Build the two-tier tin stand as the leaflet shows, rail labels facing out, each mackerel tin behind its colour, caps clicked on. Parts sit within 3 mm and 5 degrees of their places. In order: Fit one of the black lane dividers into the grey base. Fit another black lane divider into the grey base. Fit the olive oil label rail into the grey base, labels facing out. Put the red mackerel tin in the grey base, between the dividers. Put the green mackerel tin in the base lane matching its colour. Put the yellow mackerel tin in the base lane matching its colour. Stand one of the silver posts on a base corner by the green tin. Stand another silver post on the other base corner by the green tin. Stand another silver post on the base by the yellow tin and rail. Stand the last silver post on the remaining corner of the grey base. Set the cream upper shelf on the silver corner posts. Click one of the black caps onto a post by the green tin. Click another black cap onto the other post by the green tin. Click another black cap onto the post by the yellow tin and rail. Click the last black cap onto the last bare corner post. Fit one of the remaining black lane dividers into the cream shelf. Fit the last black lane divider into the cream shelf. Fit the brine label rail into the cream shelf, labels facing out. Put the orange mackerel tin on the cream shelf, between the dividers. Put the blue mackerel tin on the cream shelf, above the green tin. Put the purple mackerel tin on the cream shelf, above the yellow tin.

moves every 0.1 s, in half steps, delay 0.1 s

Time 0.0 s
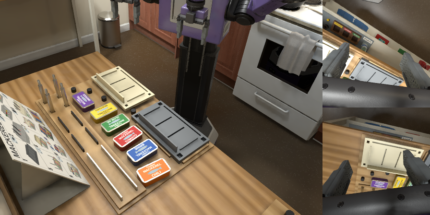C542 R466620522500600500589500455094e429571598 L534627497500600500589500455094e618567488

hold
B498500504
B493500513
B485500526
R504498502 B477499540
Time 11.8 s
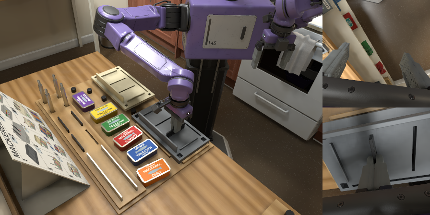C542 R520678419500600501435500576004e457599470 L600627452500600500600500505094e677567486

R500510500
R500510500
R500510500
Re497510499
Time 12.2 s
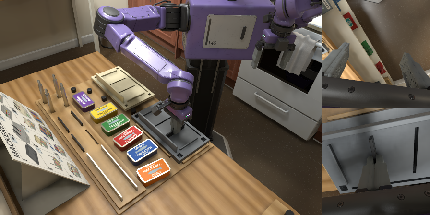C542 R520680419500600501435500576004e458600469 L600627452500600500600500505094e677567486

hold
hold
hold
hold
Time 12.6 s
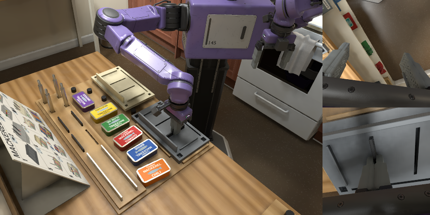C542 R520681419501600501435500576004e457601469 L600627452500600500600500505094e677567485

R500502500500500500514
hold
hold
hold
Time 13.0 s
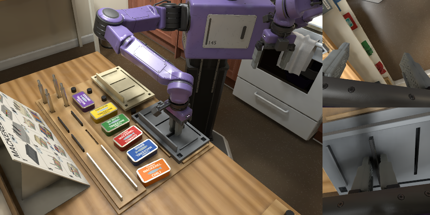C542 R520681419500600501435500576018e457601469 L600627452500600500600500505094e677567485

R500496500
R500484500
R497466499500502500500
R482448497500510500500
R461436494500522500500
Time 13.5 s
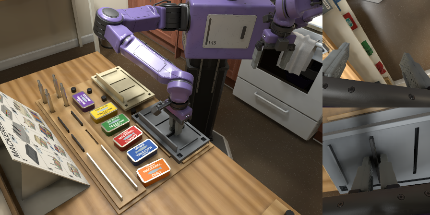C542 R520679419500600501435500576018e457600470 L600627452500600500600500505094e677567485

R423434487500540500500
R391440481500556500500
R368454476500568500500e452510567
R355466475500574500508e458518564
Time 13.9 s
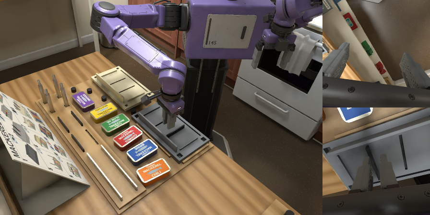C542 R510669418501600500449500586018e453597476 L600627452500600500600500505094e677567485

R349478474500578500500e461524562
R347486473501580502500
R344494472501580502500
R344500472501580502500
